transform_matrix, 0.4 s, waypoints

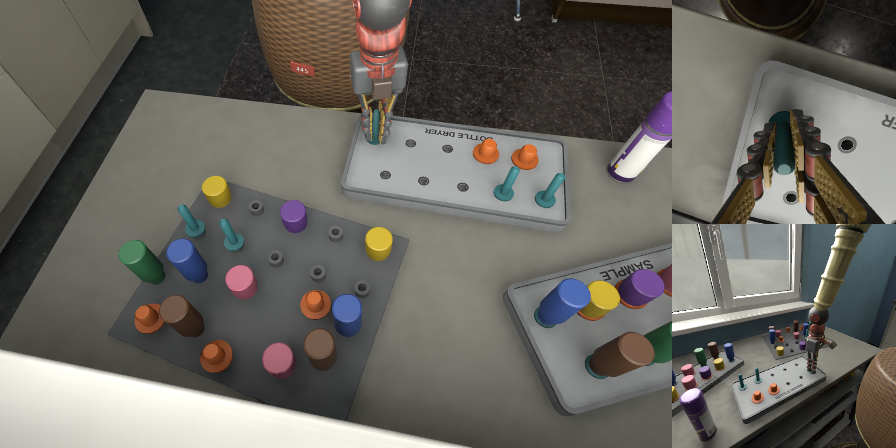R 348 231 47, 0 0 -100, -48 88 0, 14. Base. Camera 932 406 711, -46 -22 -86, -37 93 -4
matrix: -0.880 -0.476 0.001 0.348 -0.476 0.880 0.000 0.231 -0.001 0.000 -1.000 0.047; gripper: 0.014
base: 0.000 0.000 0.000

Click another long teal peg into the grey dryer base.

matrix: -0.880 -0.476 0.006 0.348 -0.476 0.880 0.002 0.232 -0.006 -0.001 -1.000 0.069; gripper: 0.027
